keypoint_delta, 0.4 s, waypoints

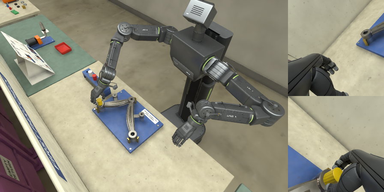R -282 881 685, -3 100 0, -79 -2 -61, 32, tips 12 16 105, 18 61 106, 4 62 106, -10 55 103, -23 57 92. L 170 812 406, 0 100 0, 83 0 56, 52, tips 13 -7 105, 18 -71 106, 3 -72 106, -10 -72 102, -23 -74 92. Base. Camera 991, -1 77 64, 100 1 0

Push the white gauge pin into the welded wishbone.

R491449524514500513484499488t501490500i500510500m500510500r500516500l500517500 L500500500504500503496500498t500499500i500499500m500500500r500501500l500500500 B500500500
